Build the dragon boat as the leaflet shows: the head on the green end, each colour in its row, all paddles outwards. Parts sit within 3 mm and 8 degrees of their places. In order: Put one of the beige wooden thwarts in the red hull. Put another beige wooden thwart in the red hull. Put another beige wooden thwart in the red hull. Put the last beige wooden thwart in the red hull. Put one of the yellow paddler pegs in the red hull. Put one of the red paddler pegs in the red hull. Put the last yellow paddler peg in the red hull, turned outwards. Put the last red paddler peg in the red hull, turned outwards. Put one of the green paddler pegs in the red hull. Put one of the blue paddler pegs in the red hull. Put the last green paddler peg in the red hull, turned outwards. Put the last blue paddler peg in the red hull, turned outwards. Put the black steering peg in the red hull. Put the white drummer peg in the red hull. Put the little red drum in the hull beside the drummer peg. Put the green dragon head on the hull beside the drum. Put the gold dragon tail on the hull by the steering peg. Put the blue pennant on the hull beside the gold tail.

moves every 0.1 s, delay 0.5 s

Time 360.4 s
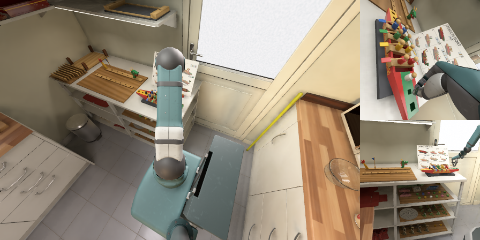C555 R489685427518598506478498598000t515541624i517552625m507544574e489559349 E435555

hold
hold
R499493499t500503499i500497499
R498486499t500498500i500502500m500500501
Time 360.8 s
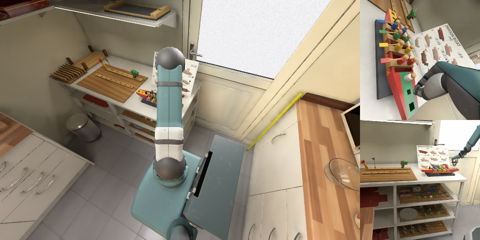C555 R489685427518598506478498598000t515541624i517552626m507544569e489559349 E435555

R498483500500499500500t500490500i499510500m500500504
R501484502500499499500t500486500i498514500m499500506
R512489510499498496500
R523495518499497494500m500500502
R531501524498496493500t500498500
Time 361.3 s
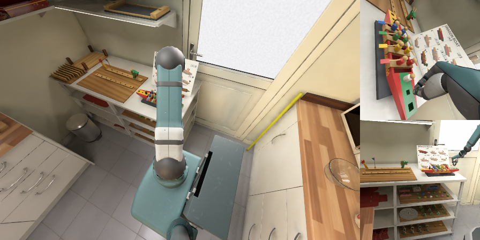C555 R489682427518598506478498598000t515540624i517553626m507544569e489557348 E435555

R536505528498495491500
R539507529498495491500i500501500
R539508528498495491500
R537508526498495492500
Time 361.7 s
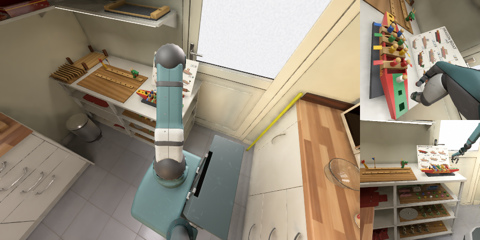C555 R494677431522597506475500597013t515527624i515566626m506544574e491556347 E435555

R534507524498495493500
R528505520499495494500
R522504515499496495500
R516502510
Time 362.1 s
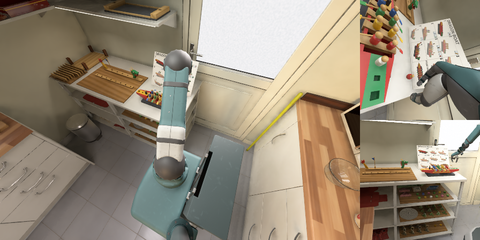C555 R510680443534594505468507595014t515527624i515567626m506544574e497564353 E435555

R509502506500499498500
R504501503
hold
hold
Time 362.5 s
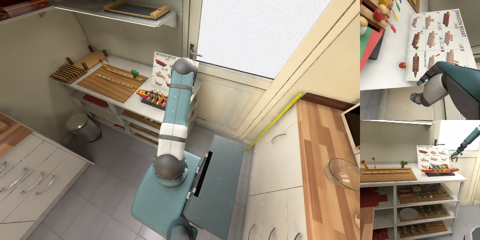C555 R523683452542590504463513592014t515527624i515567626m506544574e502573358 E435555

hold
B502500500
B508500500
B516500500
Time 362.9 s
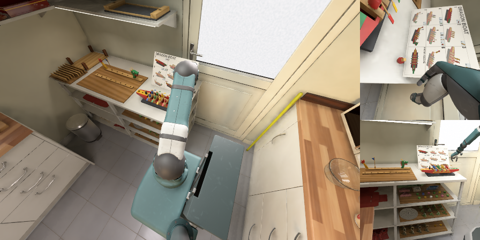C555 R526683454544590505462514591014t515527624i515567626m506544574e503575359 E435555

B525500500
B534500500
B542500500
B549500501
B554500501
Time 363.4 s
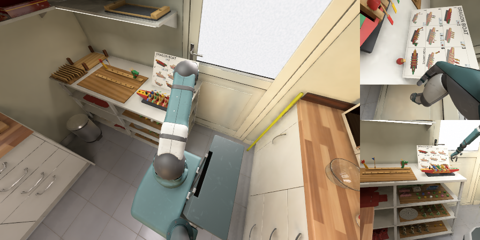C555 R525683454544590505462514591014t515527624i515567626m506544574e502575359 E435555

B559500500
B564500500
B567500500
B569500500
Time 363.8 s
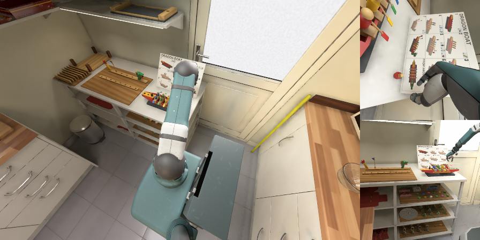C555 R525683454544590505462514591014t515527624i515567626m506544574e503575359 E435555

B571500500
B570500500
B568500500
B566500500
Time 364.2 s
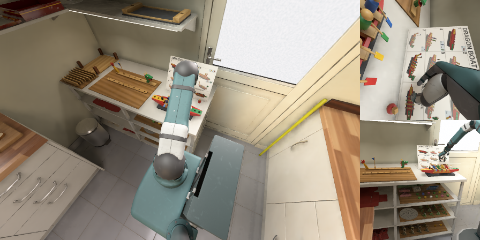C555 R526683454544590505462514591014t515527624i515567626m506544574e503575359 E435555

B562500500
B558500500
B552500500
B545500500
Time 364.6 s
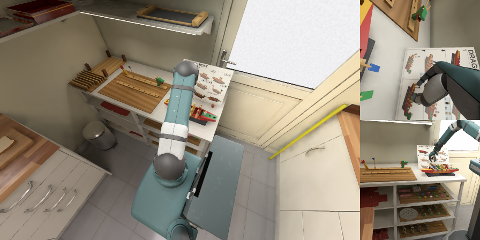C555 R526683454544590505462514591014t515527624i515567626m506544574e503575359 E435555

B538500500
B531500500
B523500500
B513500500
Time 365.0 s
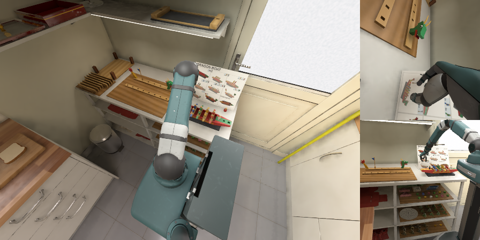C555 R526683453544590505462514591014t515527624i515567626m506544574e503575358 E435555

hold
hold
hold
hold
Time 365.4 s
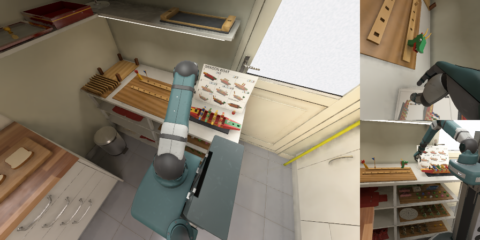C555 R526683453544590505462514591014t515527624i515567626m506544574e504575358 E435555

hold
hold
R501500499
R506500497500501500500
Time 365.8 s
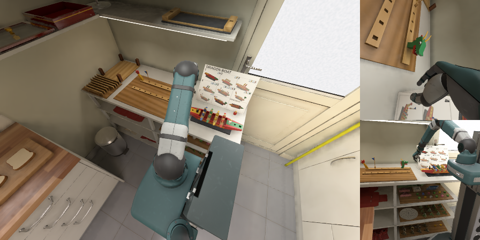C555 R526683454544590505462514591014t515527624i515567626m506544574e503575359 E435555

R515500493500503500500
R527501488500505500500
R537502483500506500500
R542502480500507500500
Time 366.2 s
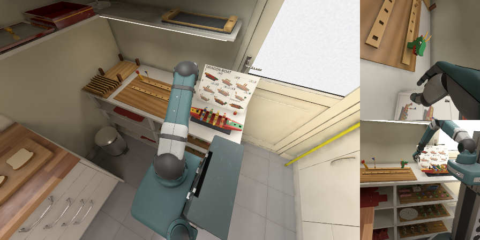C555 R526683453544590505462514591014t515527624i515567626m506544574e503575359 E435555

R545502479500508500500
R546502479500508500500
R547502479500508500500
R547502479500508500500
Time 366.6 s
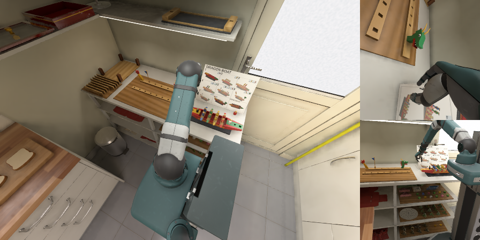C555 R536684448544590502468514594014t515527624i515567626m506544574e508574357 E435555

R547502478500508500500
R547502478500508500500
R546502479500508500500
R547502479500508500500
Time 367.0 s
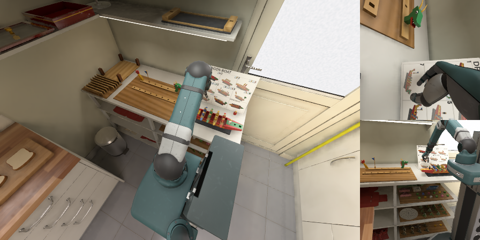C555 R556685439544590496480514597014t515527624i515567626m506544574e516573353 E435555

R546502478500508500500
R546502478500508500500
R545502479500508500500
R540503481500507500500
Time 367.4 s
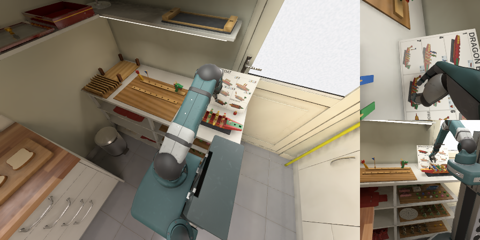C555 R575685430543590491492514599014t515527624i515567626m506544574e525574350 E435555

R533504484500505499500
R525506488500504499500
R518509491
R511509495500501500500
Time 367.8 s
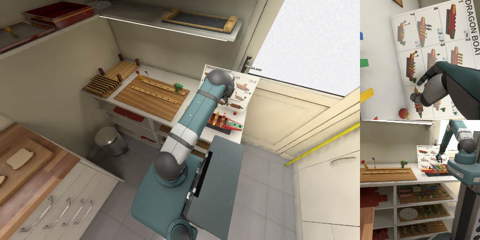C555 R595686421541590485505514599014t515527624i515567626m506544574e534577346 E435555

R506507497500501500500
R502504498
hold
hold
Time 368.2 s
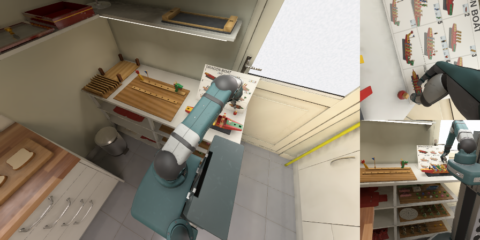C555 R606689415541590483511514598014t515527624i515567626m506544574e539582344 E435555

hold
hold
R499500500
hold
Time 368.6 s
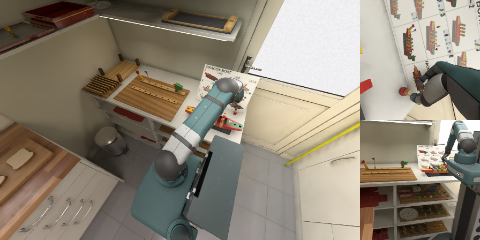C555 R607691414541590482512514598014t515527624i515567626m506544574e541583344 E435555

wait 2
R502507499
R504515498501501500500
R506519497501502500500
R507519496
R506516496500501500500
R505509498
R502504499
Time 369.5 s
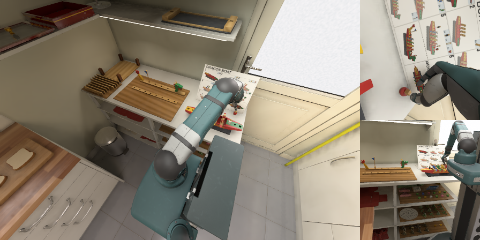C555 R608693414541590482512514598014t515527624i515567626m506544574e541586344 E435555

hold
R500500500
hold
hold
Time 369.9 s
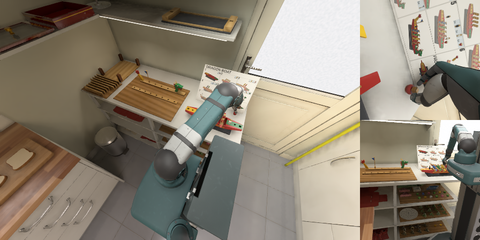C555 R611701413540590482514514598014t515527624i515567626m506544574e543591344 E435555

Rt500505500i500495500
R501500500501500499500
Rt500505500i500495500
R500500499500500500500t500504500i501494500
Rt500504500i501495500
Rt500504500i501494500
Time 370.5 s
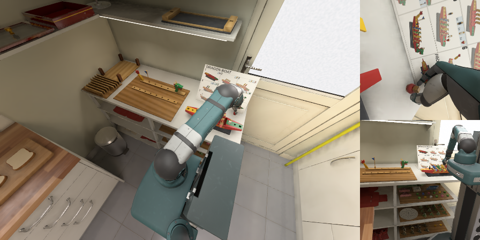C555 R611701413540590482514514598014t515527624i515567626m506544574e543591344 E435555

Rt500500499i500498500
Rt501504499i501494498m500500499
R500499500t501508497i501491496m500500497
R500494500t501510497i502491496
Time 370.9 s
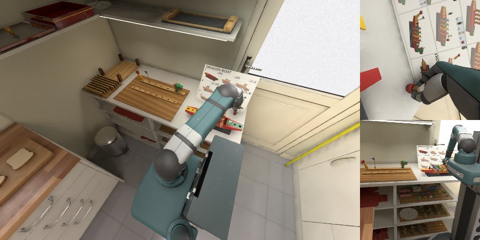C555 R611701413541589482514513598004t515533624i516560626m506544574e544591344 E435555

R500488500t501511497i502491497m500500497
R498481500m500500497
R494476500501501501500i501490497m500500497
R483470502503503502500t501509498m500500497
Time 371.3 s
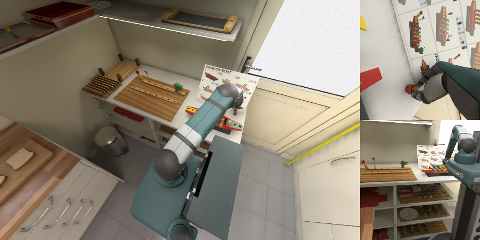C555 R611701413541589482514513598002t515533624i516557626m506544574e544591344 E435555

R470468502506505503500
R460470503507506504500m500500497
R455474503508506506500
R452481504509506507500m500500497
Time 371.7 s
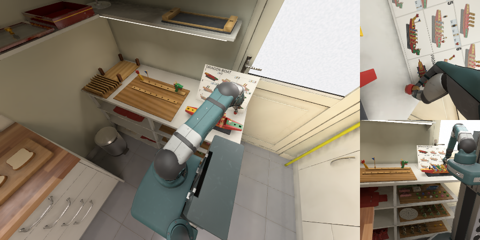C555 R610695413541590482515513598000t515535624i517557626m507544570e542585343 E435555

R450488504509506507500
R448493504509506508500
R448497504509505508500m500501498
R447499504509505508500
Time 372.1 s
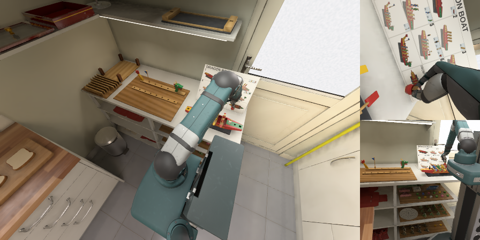C555 R597682414535593488521504598001t515535624i516557626m507544566e533569341 E435555

R447500504509505509500
R447500505509504510500
R447500505508504510500
R447501504508503510500
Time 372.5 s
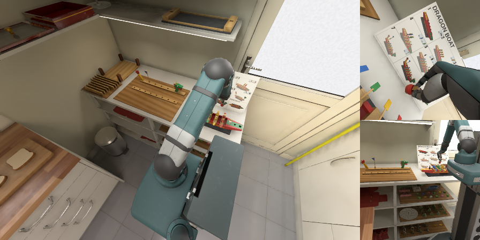C555 R574677416524597499530493595001t515535624i516557626m507544564e524560340 E435555

R447500504508503510500
R447500505508503511500
R446501505508502512500
R447501505507502512500
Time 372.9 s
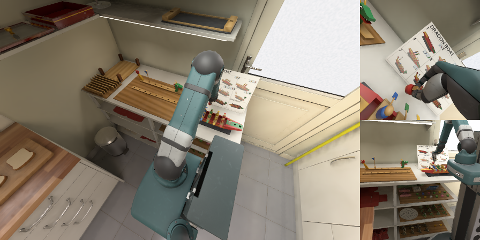C555 R552677418512599512538485591002t515535624i516557626m507545563e515556341 E435555

R447501505507501512500
R446501504507501512500
R446501504506501513500
R447500505505500514500
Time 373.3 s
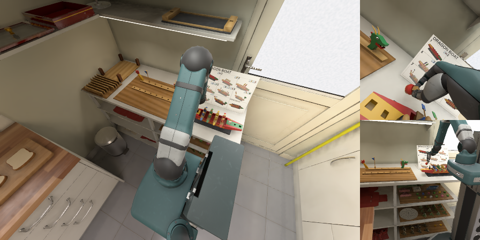C555 R529677420497597524544480587002t515535624i516557626m507545563e506554343 E435555

R447501504505500514500
R446501504505500514500
R446502505504499514500
R447505505504499514500
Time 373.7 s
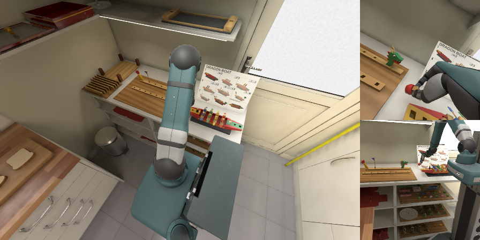C555 R506678422480592534550480584002t515535624i516557626m507545563e498555346 E435555

R448509504503499515500
R450515504502499515500
R452520504502499514500
R456526503502499513500
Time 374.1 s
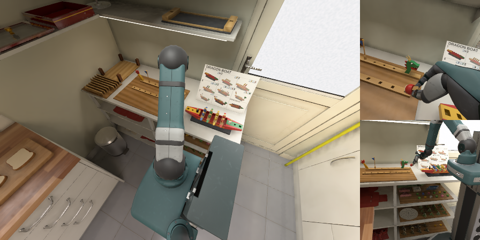C555 R483678425462583540554485583002t515535624i516557626m507545563e488558349 E435555

R462529503501499512500
R470526502500499509500
R477521501500499507500
R484514501500500505500
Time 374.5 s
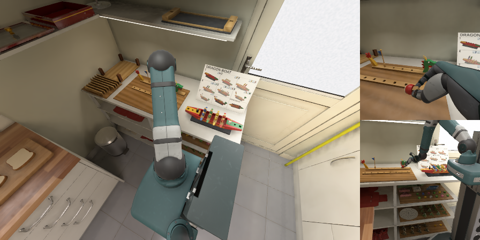C555 R460682427445572543555493583002t515535624i516557626m507545563e477566354 E435555

R491509501500500503500
R496504500
Rt502510497
hold
